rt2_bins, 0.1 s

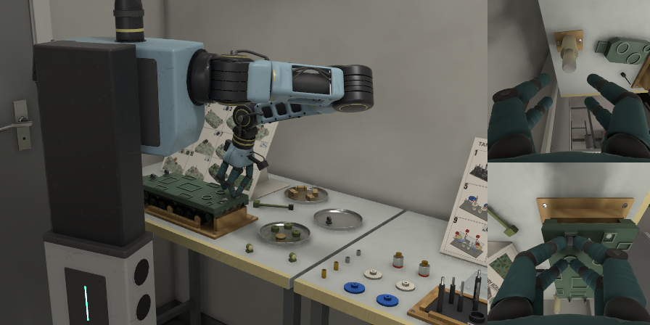R 335 -109 881, 8 27 -96, -96 29 0, 7, tips 18 -10 131, 19 13 131, -19 9 131, -19 -9 131. L 531 366 937, -24 10 -97, -39 -92 0, 48, tips 19 32 131, 19 -32 131, -19 -32 131, -19 31 131. Base. Camera -1081 -774 1449, 87 39 -30, 41 -91 0

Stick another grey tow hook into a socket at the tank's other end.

0 131 117 131 128 128 156 170 129 129 128 128 128 128 128 128 128 128 128 128 128 128 128 128 128 128 145 128 128 128 128 128 128 128 128 128 128 128 128 128 128 128
